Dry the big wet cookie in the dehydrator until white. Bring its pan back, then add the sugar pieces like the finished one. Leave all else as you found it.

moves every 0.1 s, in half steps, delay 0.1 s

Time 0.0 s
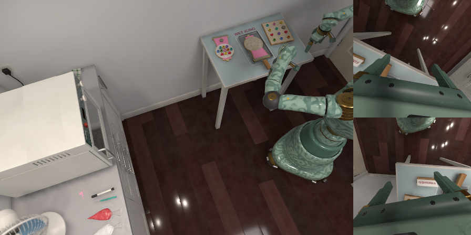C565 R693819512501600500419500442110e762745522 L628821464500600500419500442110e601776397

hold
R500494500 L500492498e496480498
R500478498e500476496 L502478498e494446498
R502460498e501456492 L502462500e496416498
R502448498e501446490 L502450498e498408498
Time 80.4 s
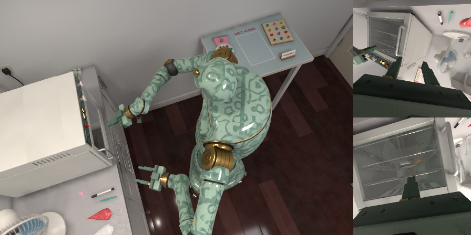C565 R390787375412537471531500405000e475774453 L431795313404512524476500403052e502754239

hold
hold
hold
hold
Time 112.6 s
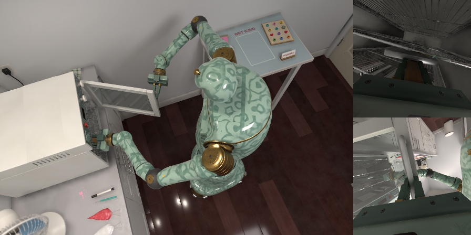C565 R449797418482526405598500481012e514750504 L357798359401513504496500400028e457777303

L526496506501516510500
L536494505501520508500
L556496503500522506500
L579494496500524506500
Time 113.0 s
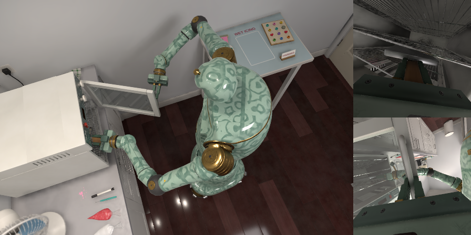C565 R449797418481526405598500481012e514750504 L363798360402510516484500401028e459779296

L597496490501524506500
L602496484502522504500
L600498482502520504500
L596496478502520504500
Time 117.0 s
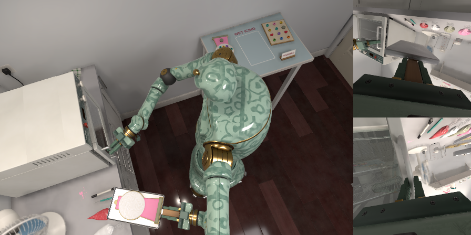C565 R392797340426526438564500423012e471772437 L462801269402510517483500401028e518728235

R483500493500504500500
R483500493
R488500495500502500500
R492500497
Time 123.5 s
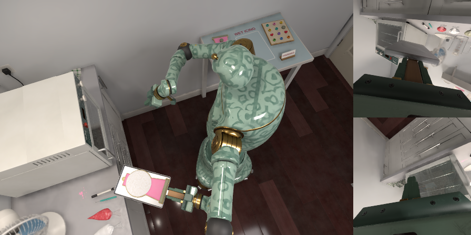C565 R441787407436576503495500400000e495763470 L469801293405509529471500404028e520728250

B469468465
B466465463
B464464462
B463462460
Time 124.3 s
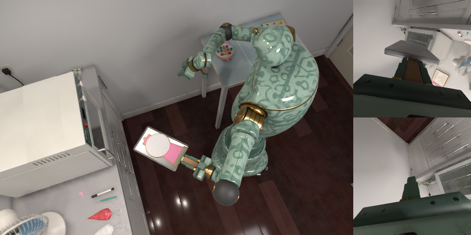C565 R487787452438576517473500404000e552763501 L489801335413509549451500413028e529728280

B458458454
B458457454
B457457454
B457457454
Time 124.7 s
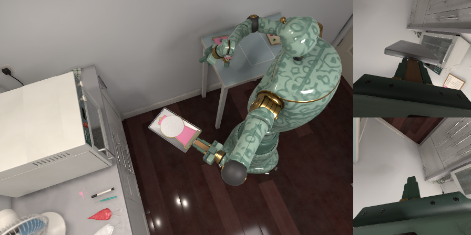C565 R519787473441576526460500408000e590763513 L505800357421509560439500421028e537728298

B458457454
B458458455
B459459456
B460459456
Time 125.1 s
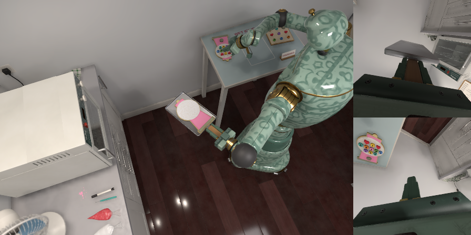C565 R553787490445576533449500414000e629763520 L524800377430509570429500429028e548728313

B461460457
B462461459
B463463461
B465465462
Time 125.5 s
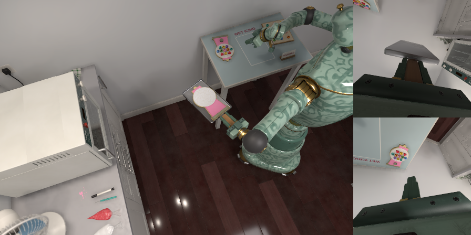C565 R591787502450576540437500422000e675763521 L546800394440509579420500440028e563728330

B467466464
B470468467
B471470469
B474473471
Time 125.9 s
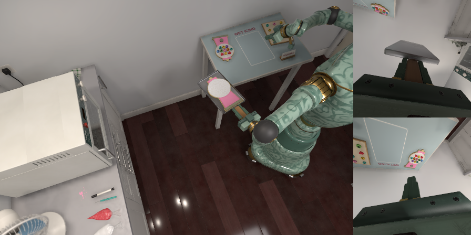C565 R616787507453576545431500428000e698763520 L561800403447509584415500447028e571728337

B476476473
B479478476
B482481480
B484483483
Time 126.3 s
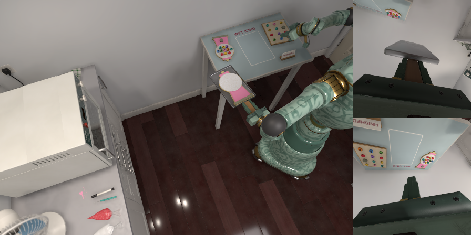C565 R637787510457576548425500433000e721763516 L575800410454509588411500454028e580728344

B487486485
B490489488
B493492492
B495495495
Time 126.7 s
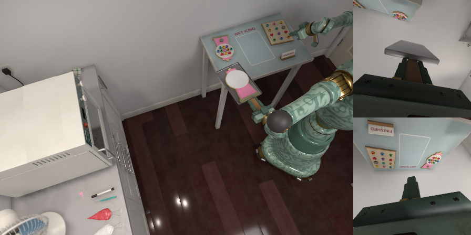C565 R648787511459576550423500436000e733763513 L582800414457509590410500457028e586728347

hold
hold
hold
hold
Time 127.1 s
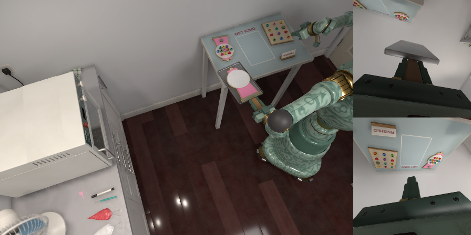C565 R650787511459576550422500437000e736763512 L583800414458509590409500458028e587728348

hold
L504498502
L512504521
L520510544506502502500
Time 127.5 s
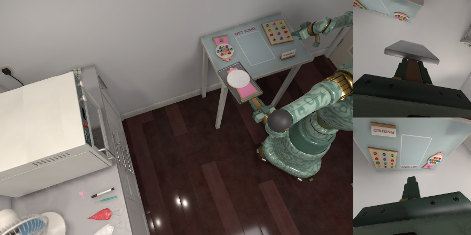C565 R650787511459576550422500437000e736763512 L584801415458509590409500457028e587728348

L531514567
L539518582506504502500
L543520588506504502500
L543520588508504503500
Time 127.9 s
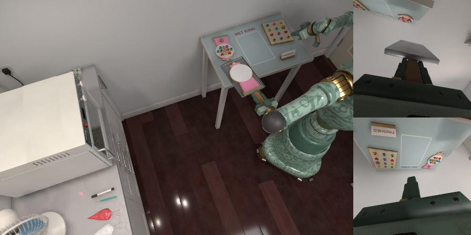C565 R650787511459576550422500437000e736763512 L590805429459509591409500459028e584738351

L543520590508504503500
L545520590508506503500
L545520590
L545522588506504504500
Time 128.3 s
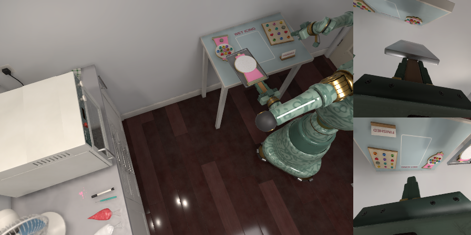C565 R650787511459576550422500437000e736763512 L600811450462506592408501462028e583759362

L543522588506504504500
L543520590508504503500
L543520588508504503500
L545520590508504503500e518558576
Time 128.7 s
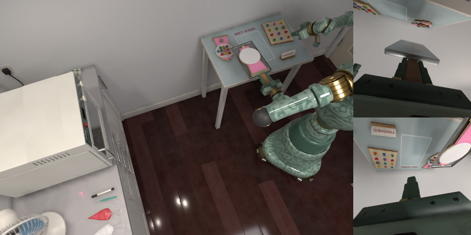C565 R650787511459576550422500437000e736763512 L608816467463504593407500463028e584771372

L545522588506504502500e522552578
L545520590506504502500e528550575
L545522590506504502500
L543522588508504503500
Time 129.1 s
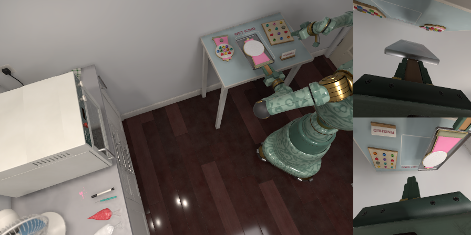C565 R650787511459576550422500437000e736763512 L617821486466503594406500466028e589782388

L543524586
L541526586506504502500
L536530579506504502500
L527538564
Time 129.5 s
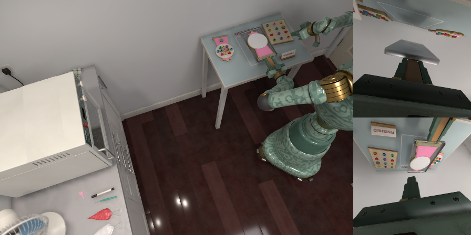C565 R650787511459576550422500437000e736763512 L626828506469501595405500469028e601792406

L518546550
L509554537
L502560526e541516536
L497560518e540514531
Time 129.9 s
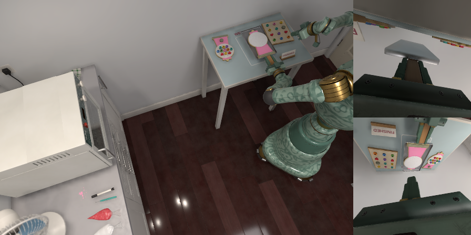C565 R650787511459576550422500437000e736763512 L628838514469501595405500469028e608796413

L497546510502500500500e531508519
L498534502498500500500e520504506
L500522498496500500500
L500516498496500500500
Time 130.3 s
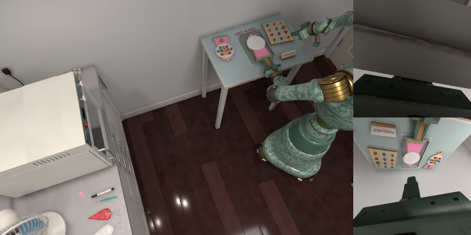C565 R650787511459576550422500437000e736763512 L627848517469504595405500469028e615798418

L500508498
L500504498496500498524
hold
hold
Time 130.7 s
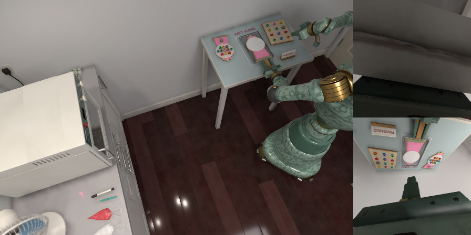C565 R650787511459576550422500437000e736763512 L628850516469507595405500469052e615799418

hold
L500496496
L505472482496500500500
L507446464494500498500
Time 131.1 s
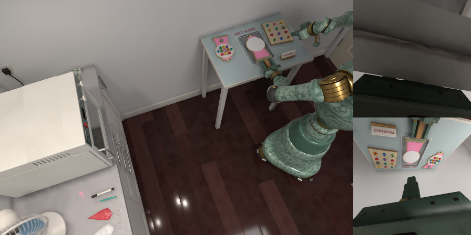C565 R650787511459576550422500437000e736763512 L628849516469508595405500469052e615798418

L501430444494500498500
L490428429494498500500
L475436418494498500500e433462434
L463446413e438456429
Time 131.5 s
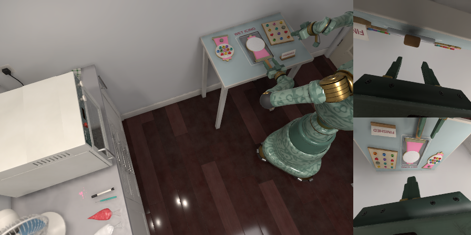C565 R650787511459576550422500437000e736763512 L627835503469513594405500469052e603794407

L457452410498498498500e444452423
L457454408e450448422
L458454406498498500500
L457452408498498500500
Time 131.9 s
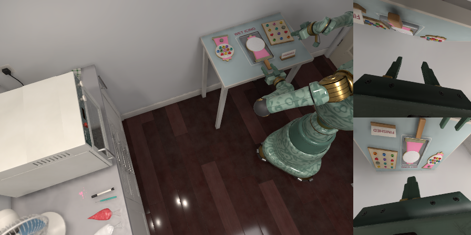C565 R650787511459576550422500437000e736763512 L618825485468516593405500468052e591784392

L457452408498498500500
L459454410498498500500
L464460423498500500500
L473470442498500500500
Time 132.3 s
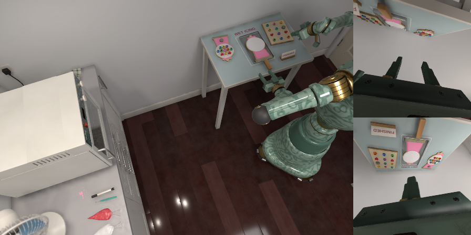C565 R650787511459576550422500437000e736763512 L609815464468519593406500467052e582766371

L485484469
L495494490
hold
hold
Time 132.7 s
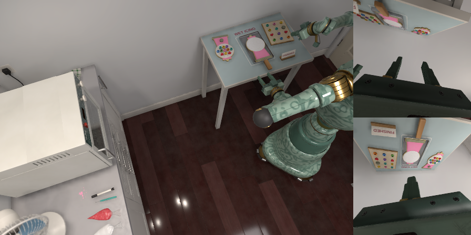C565 R650787511459576550422500437000e736763512 L607813460468519593406500467052e582762367

hold
hold
L500500500
L500502498
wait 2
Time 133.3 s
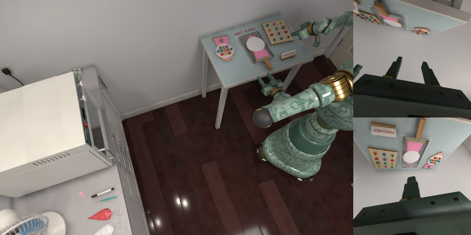C565 R650787511459576550422500437000e736763512 L607813460467519593406500467052e582762367

hold
B501500501
B504501505
B509502510
B513504515
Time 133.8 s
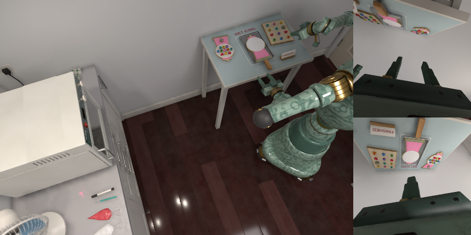C565 R648787511459576550423500436000e735763513 L606813460466519592406500466052e582762367

B517505520
B521506524
B525507528
L500500502 B528508531
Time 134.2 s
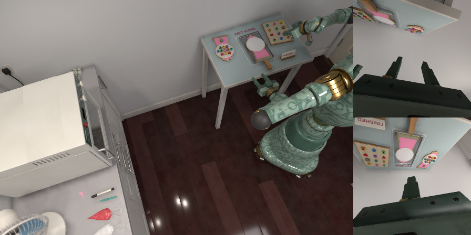C565 R637787513456576547427500432000e724763519 L597813459461519590408500460052e579762365

B530508534
B531508535
B531509536
B531509536
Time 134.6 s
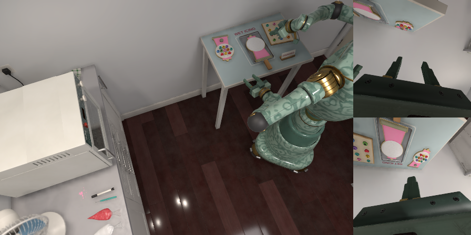C565 R617787514451576543434500425000e705763529 L584813457452519586413500451052e575762362

B531509535
B530509533
B528508531
B525507529
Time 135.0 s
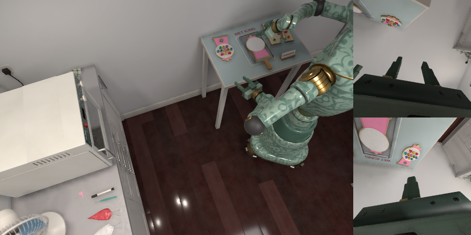C565 R598787514447576537442500419000e683763537 L570813454444519581418500443052e571762358

B521506524
B517505520
B513503515
B509502510
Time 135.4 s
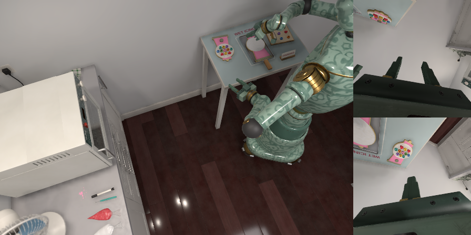C565 R584787512445576534448500415000e665763542 L560813450438519576422500437052e568762354

hold
hold
hold
hold
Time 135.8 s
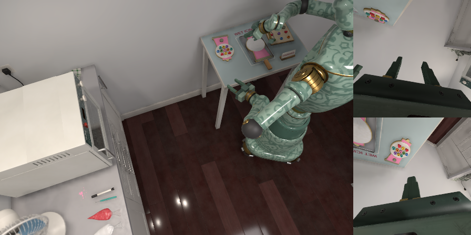C565 R583787512445576533449500414000e663763543 L560813450438519576423500436052e568762354

hold
R520514522500492494532
R545528542499484488500
R563540559497478484500
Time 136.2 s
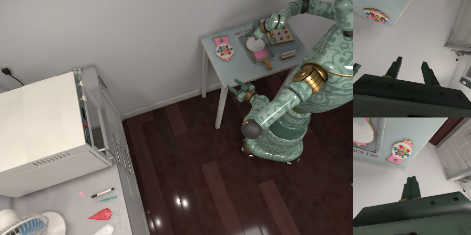C565 R585789515446578531452502412015e665763544 L559813449438519576423500437052e568762354

R571544566498476480500
R572546570500474480500
R573548568500474480500
R572548570500474480500
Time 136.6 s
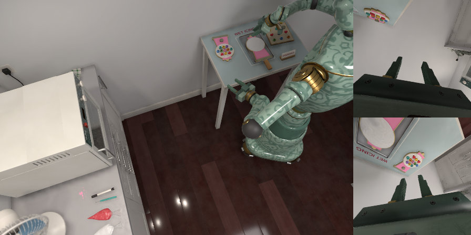C565 R601799530453586520471507404032e689766555 L560813450438519576423500437052e568762354

R572546570500474478500
R572546570500474478500
R572546570498474480500
R574546570498474480500
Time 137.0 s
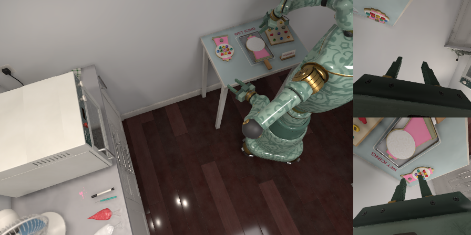C565 R615808543462592513489509401032e702766558 L560813450438519576423500437052e568762354

R574544570500474480500
R574546570500472480500
R572546572500472480500
R574546572500474480500
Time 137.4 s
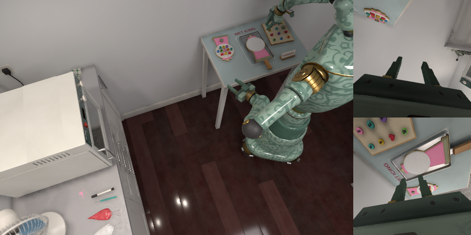C565 R631818558474596505509508401032e716764559 L560813450438519576423500437052e568762354

R574544572500474480500
R574544570500474480500
R572546572502474480500
R569550568502474478500
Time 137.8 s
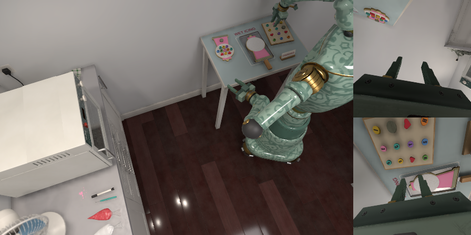C565 R646828573487599501529504404032e723763559 L560813450438519576423500437052e568762354

R565556562500474480500
R548562546499480486500
R530564531501490492500
R513562515
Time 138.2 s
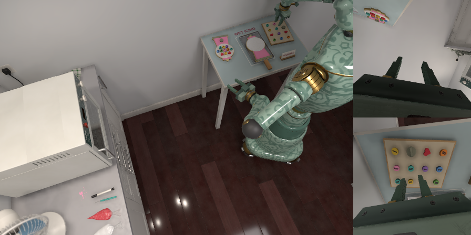C565 R658840585499600499544499410032e723766558 L560813450438519576423500437052e568762354

R505554506
R502534500
hold
hold
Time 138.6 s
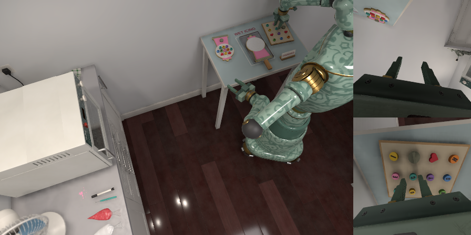C565 R659850586500600499544499410032e720771556 L560813450438519576423500436052e568762354

hold
R504496498502502500500
R506494497502504500500
R506502497
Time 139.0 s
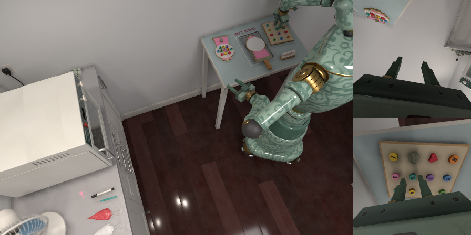C565 R660849586500600501543500410032e722770556 L560813450438519576423500436052e568762354

R502514498
R500518500
R500516500
R500508500
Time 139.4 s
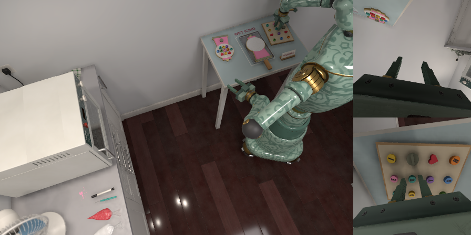C565 R660852586500600500543500410032e721771556 L560813450438519576423500436052e568762354

hold
R500500500
R500500500500500500485
hold
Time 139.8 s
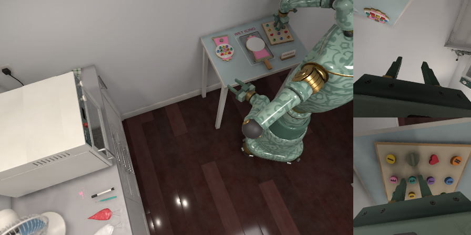C565 R660853586500600501543500410031e721772556 L560813450438519576423500436052e568762354

hold
hold
R498494498
R489476491
R473458482
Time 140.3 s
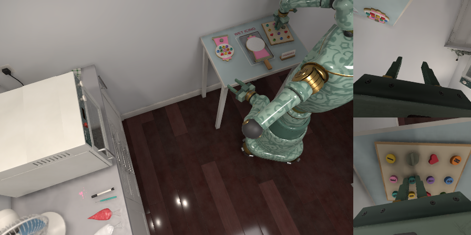C565 R660852586500600500543500410018e721772556 L560813450438519576423500436052e568762354

R447462465500502500500
R424480450500506500500
R411492440500508500500
R409498440500508500500
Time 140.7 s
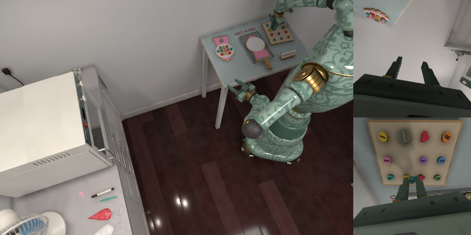C565 R648846578500600501540501408018e716771557 L560813450438519576423500436052e568762354

R410498442500508500500
R411500440500508500500
R409498440500510502500
R411502440500508502500
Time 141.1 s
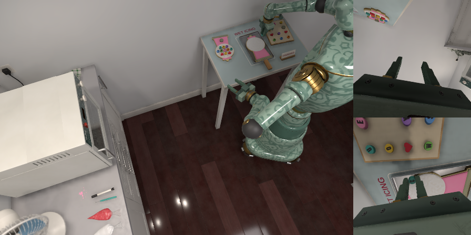C565 R628846565500600501535500406018e700774554 L560813450438519576423500436052e568762354

R410504442500506500500
R412510443500506500500
R428512452
R447512463
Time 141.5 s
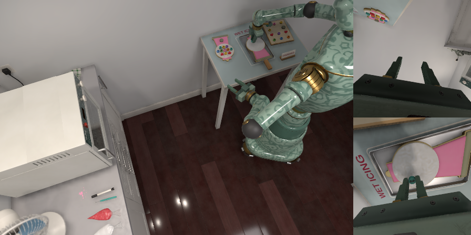C565 R610847553500600500530500405018e682776548 L560813450438519576423500436052e568762354

R471506482
hold
hold
R502500500
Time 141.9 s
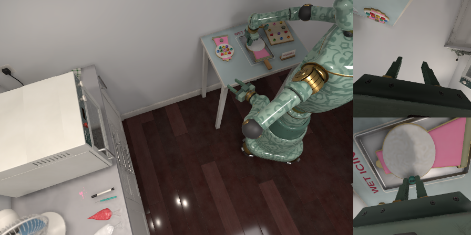C565 R605848550500600500530500405018e675777543 L560813450438519576423500436052e568762354

hold
hold
R506504497500508500500
R511510493500514500500
R510516495500510500500
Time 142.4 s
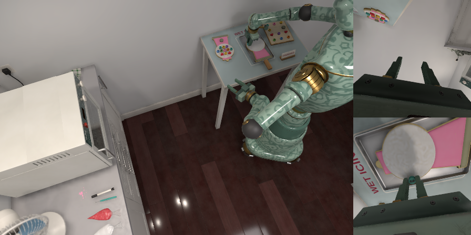C565 R605849550500600500528500404018e675777543 L560813450438519576423500436052e568762354

R504518498500504500500
R500514500
R500508500500500500514
R500504500
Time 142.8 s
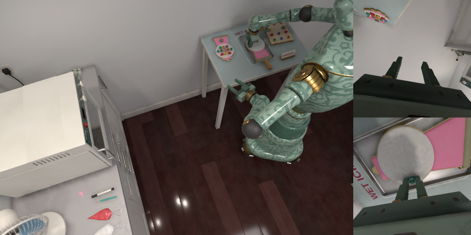C565 R606852549500600500523500403019e676779542 L560813450438519576423500436052e568762354

hold
hold
R500496500
R500484500
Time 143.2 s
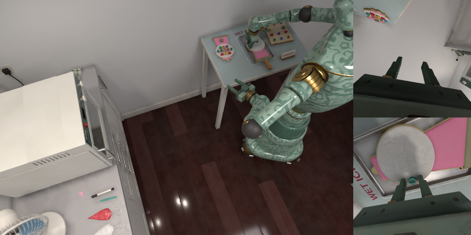C565 R606853549500600500523500403032e676779542 L560813450438519576423500436052e568762354

R506470500
R532466507500502500500
R563472513500506500500
R591484520500514500500
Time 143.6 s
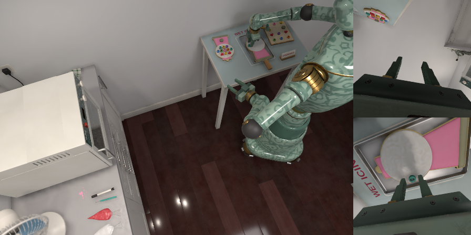C565 R608848550500600501523501403032e679778545 L560813450438519576423500436052e568762354

R604494523500522500500
R612500523498526500500
R612500523498526498500
R612500525498524498500
